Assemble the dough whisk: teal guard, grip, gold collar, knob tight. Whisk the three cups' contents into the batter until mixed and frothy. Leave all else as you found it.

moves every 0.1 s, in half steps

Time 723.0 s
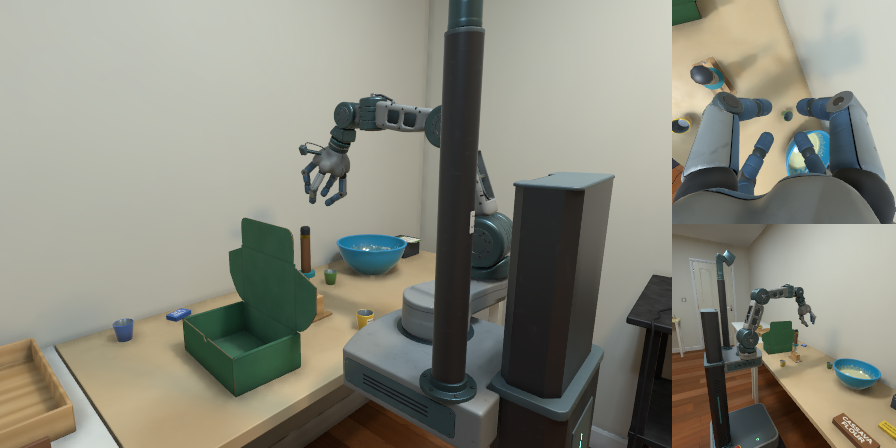C511 R485537549466589532535480592051t500465658i536500657m500535657r465500657e570490488

R475520456510400450500t500499500
R474516452509392454500
R475514450508386459500
R475514450505384462500
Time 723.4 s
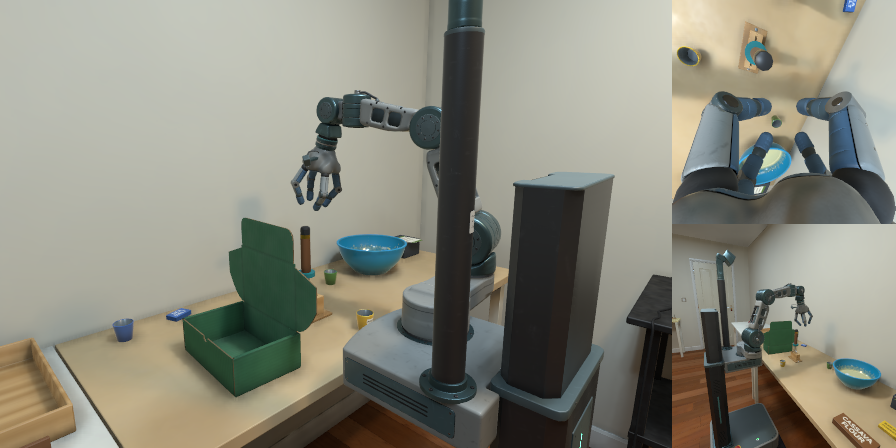C511 R482539539479596518459474588052t500464657i536500658m500536658r464500658e562491493

R482514457501398466500
R487516464497418473500
R489518465496432480500
R490520472497444486500
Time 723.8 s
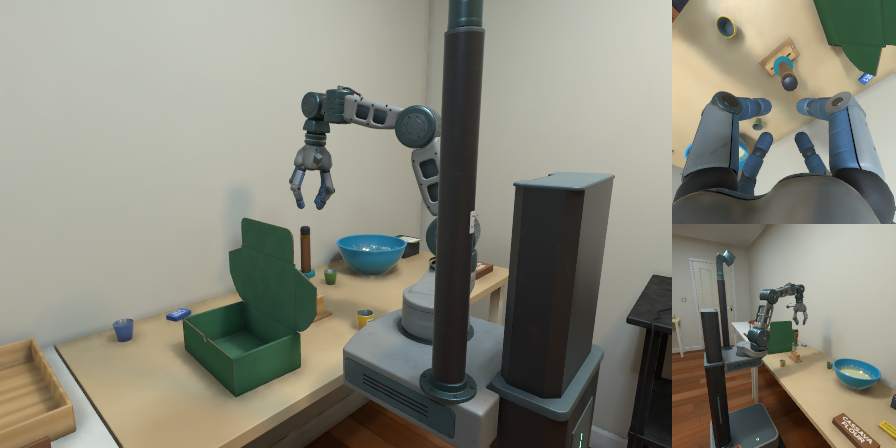C511 R480538530490599509416487553052t500464657i536500658m500536658r464500658e553490496

R493522478495452487500
R497534476494446483500e440480480
R499550472491434481500e441484473
R496562475492442485500e461494481
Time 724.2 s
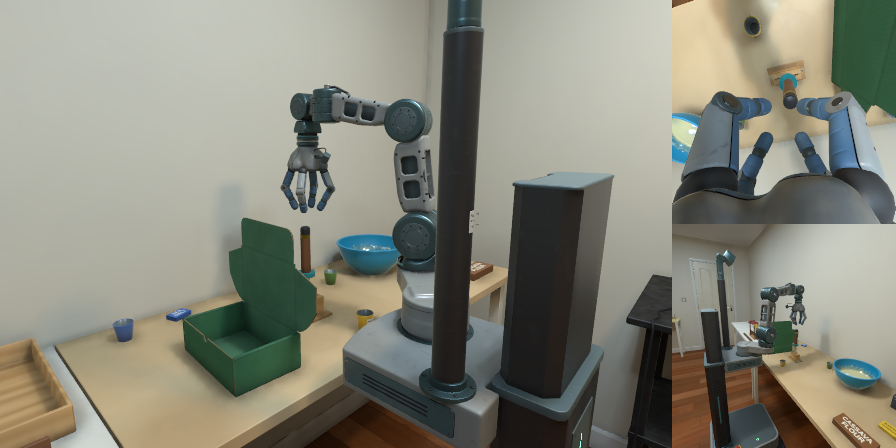C511 R479541525500600502401500515052t500464657i536500658m500536658r464500658e547486494

R498560485494458495500e481500497
R503546494496478502500e487500502
hold
R497510503
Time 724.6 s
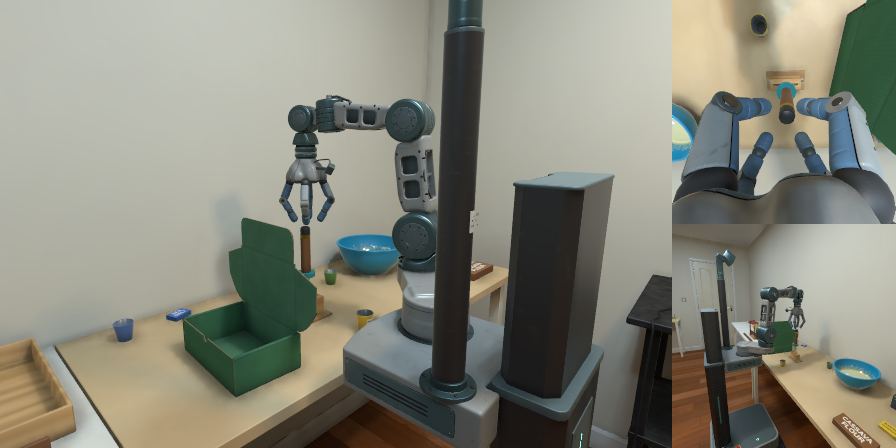C511 R479547523501600501400501502052t500464657i536500658m500536658r464500658e548486494

hold
hold
hold
hold
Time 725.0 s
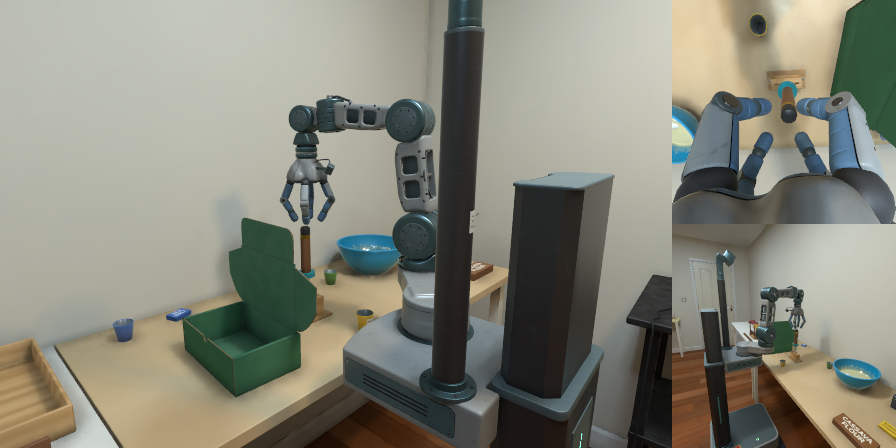C511 R479547524501600501400501504052t500464657i536500658m500536658r464500658e548486495

R496504499
R494504500
hold
hold
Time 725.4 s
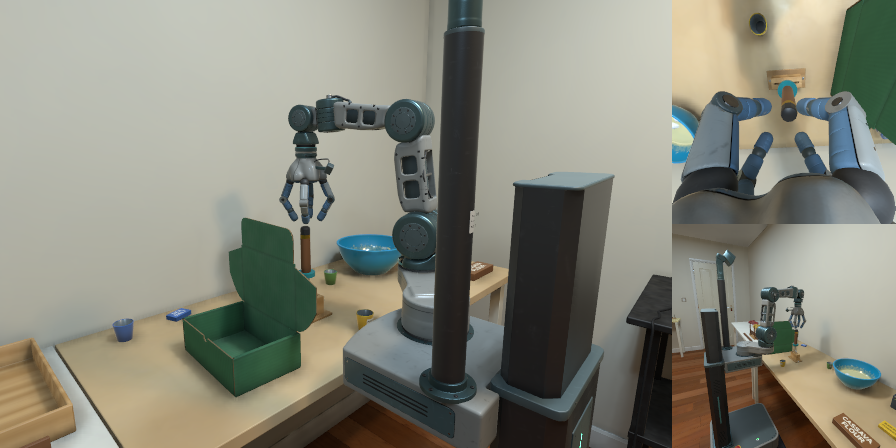C511 R479547524501600501400501505052t500464657i536500658m500536658r464500658e547486495

hold
R491520498499496501500
R489534498497500500500
R491554498
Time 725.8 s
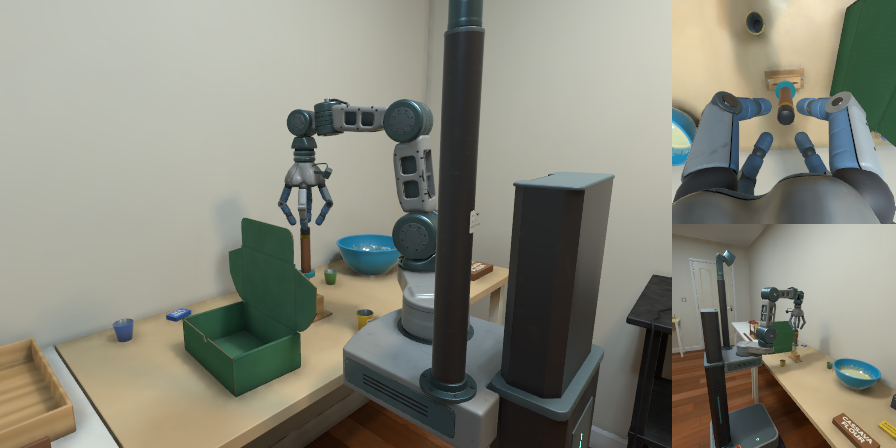C511 R478551523501600500400501505052t500464657i536500658m500536658r464500658e547487495

R496568502
R500578503
R500582503
R500578503
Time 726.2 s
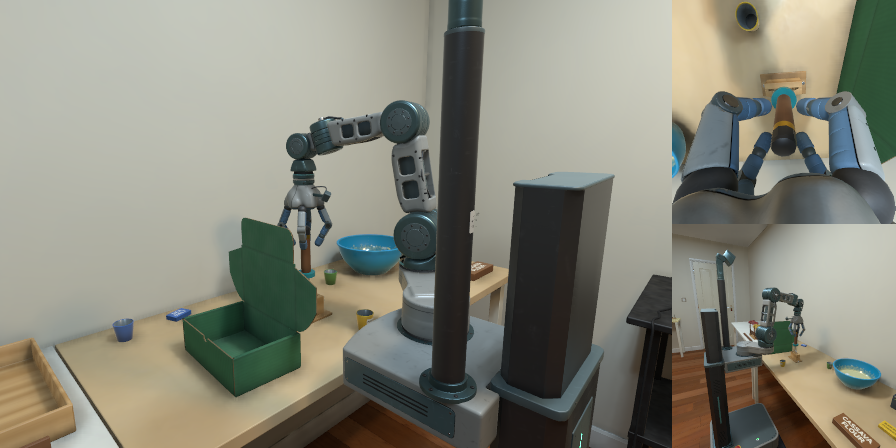C511 R477567523501600500400501505052t500464657i536500658m500536658r464500658e545487496

R502570504
R503552503
R503538503
R501520501
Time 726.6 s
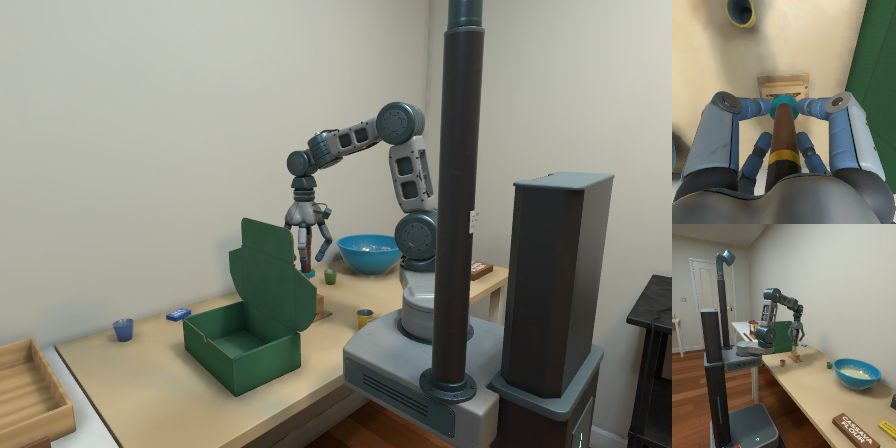C511 R477577523501600500400501505052t500464657i536500658m500536658r464500658e543488498

R500508503
hold
Rt500504500i495500500m500494500r506500500
hold
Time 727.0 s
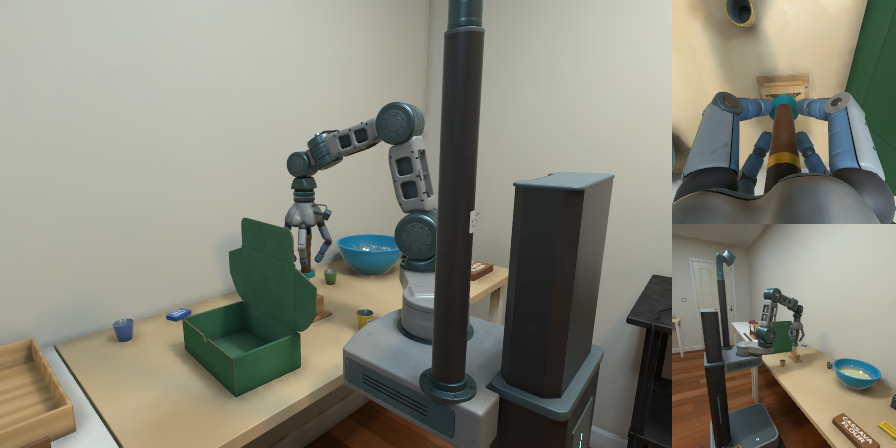C511 R477577523501600500400501505048t500466657i534500658m500533658r467500658e542488498

Rt500504500i495500500m500494500r506500500
Rt500504500i495500500m500494500r506500500
Rt500504500i495500500m500494500r506500500
Rt500504500i495500500m500494500r506500500
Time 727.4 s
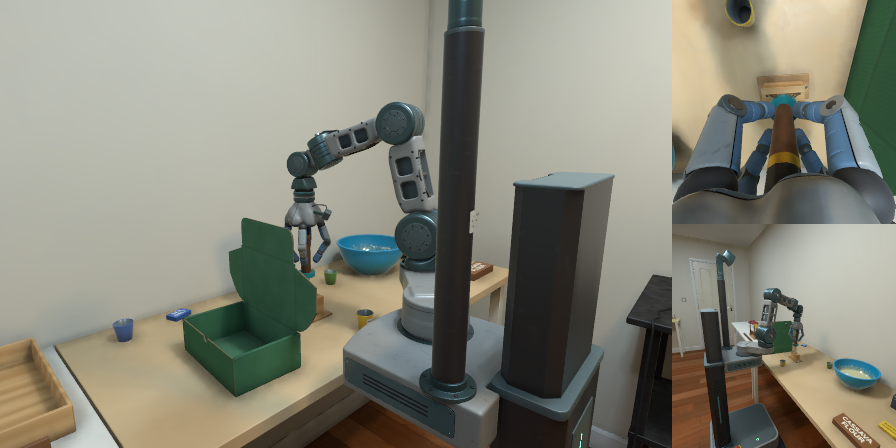C511 R477577523501600500400501505036t500471657i528500658m500526658r474500658e542488498

Rt500504500i495500500m500494500r506500500
Rt500504500i495500500m500494500r506500500
Rt500504500i495500500m500494500r506500500
Rt500504500i495500500m500494500r506500500
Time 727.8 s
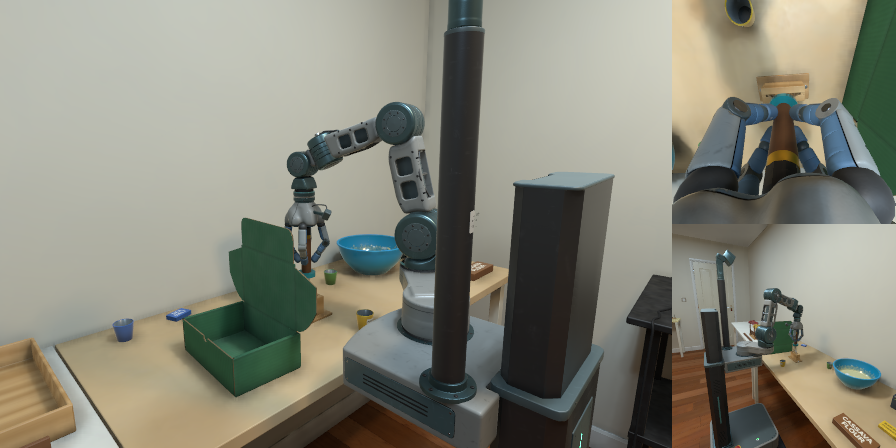C511 R477577523501600500400500505025t500476657i523500658m500520658r479500658e542488498

Rt500502500i499500499m500499499r501500499
Rt500508496i486500493m500485492r515500492
Rt500517491i472500484m500472483r528500483
Rt500523486i464500476m500464475r536500475
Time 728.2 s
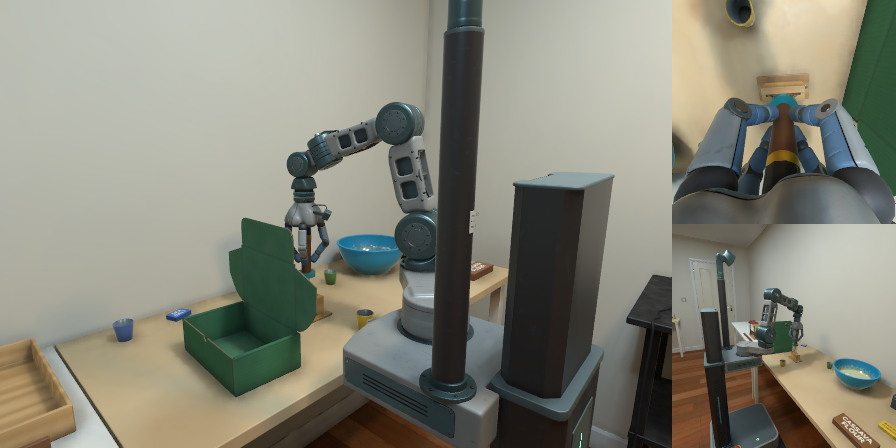C511 R477577523501600500400501505021t500478657i521500657m500518657r481500657e542488498

R503500503t500522487r535500476
R503486503i465500477
R500468503
R500450503
